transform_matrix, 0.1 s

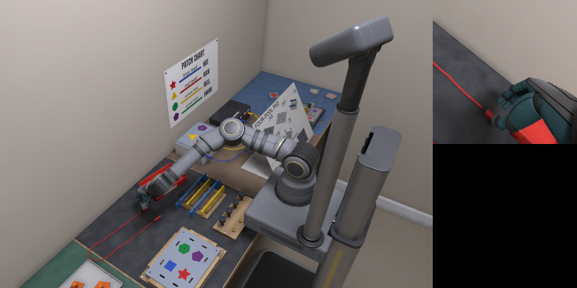R 565 287 40, 6 3 -100, 98 -21 5, 21, tips 12 23 105, 20 56 105, 5 56 105. Base. Camera -154 880 1093, 41 -65 -64, -85 -53 -1
matrix: 0.209 0.976 0.056 0.565 0.977 -0.211 0.029 0.287 0.040 0.049 -0.998 0.040; gripper: 0.021; thumb: 0.012 0.023 0.105; index: 0.020 0.056 0.105; middle: 0.005 0.056 0.105
base: 0.000 0.000 0.000

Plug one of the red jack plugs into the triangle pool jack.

matrix: 0.210 0.978 0.002 0.569 0.978 -0.210 0.002 0.297 0.002 0.001 -1.000 0.012; thumb: 0.012 0.022 0.105
